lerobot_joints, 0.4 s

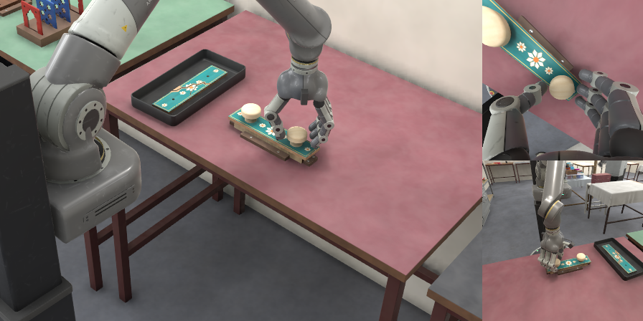R joints -11 50 -22 93 13 48 10, 648 -56 867, 0 0 -100, 69 -72 0, 55, tips 0 -41 176, 30 38 178, 0 38 178, -30 38 178. Torso joints 809. Base. Camera -556 -960 1988, 58 52 -63, 69 -73 3
{"j1.pos": -10.7, "j2.pos": 50.2, "j3.pos": -22.2, "j4.pos": 93.5, "j5.pos": 13.4, "j6.pos": 48.2, "j7.pos": 9.6, "grip.pos": 36, "thumb_x.pos": 0.0, "thumb_y.pos": -40.8, "thumb_z.pos": 176.1, "index_x.pos": 30.3, "index_y.pos": 38.0, "index_z.pos": 178.0, "middle_x.pos": 0.0, "middle_y.pos": 37.7, "middle_z.pos": 177.9, "ring_x.pos": -30.3, "ring_y.pos": 37.8, "ring_z.pos": 178.0, "t1.pos": 808.8, "forward.pos": 0.0, "left.pos": 0.0, "turn_left.pos": 0.0}

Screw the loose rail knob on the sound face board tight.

{"j1.pos": -1.1, "j2.pos": 48.3, "j3.pos": -8.9, "j4.pos": 93.0, "j5.pos": -1.7, "j6.pos": 46.2, "j7.pos": -31.2, "grip.pos": 36, "thumb_x.pos": 0.0, "thumb_y.pos": -41.3, "thumb_z.pos": 176.1, "index_x.pos": 30.3, "index_y.pos": 37.4, "index_z.pos": 178.2, "middle_x.pos": 0.0, "middle_y.pos": 37.8, "middle_z.pos": 177.8, "ring_x.pos": -30.3, "ring_y.pos": 38.1, "ring_z.pos": 178.1, "t1.pos": 808.8, "forward.pos": 0.0, "left.pos": 0.0, "turn_left.pos": 0.0}
